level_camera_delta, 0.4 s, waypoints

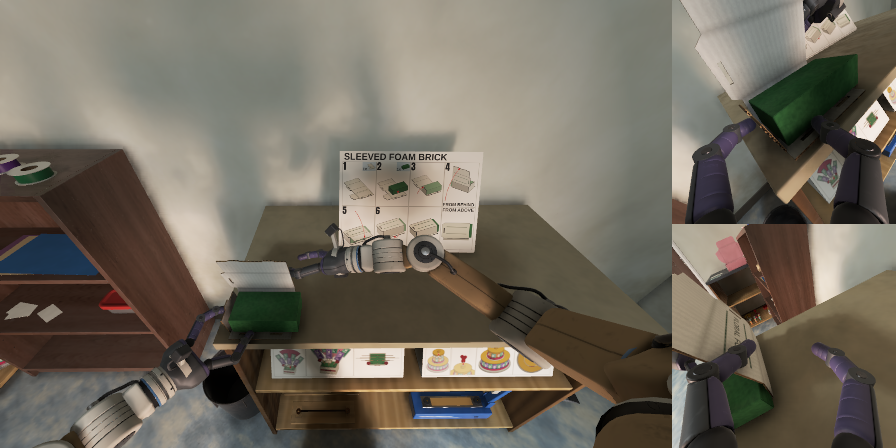R -102 458 425, -90 36 24, 36 33 87, 66, tips 0 -41 146, 0 41 146. L -226 524 305, 53 17 83, 76 32 -56, 65, tips 0 40 146, 0 -41 146. Base. Camera 549, 0 62 79, 100 0 0

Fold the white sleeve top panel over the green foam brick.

R478511457488505499501t500499500i500501500 L500505499500502502504t500504500i500501500
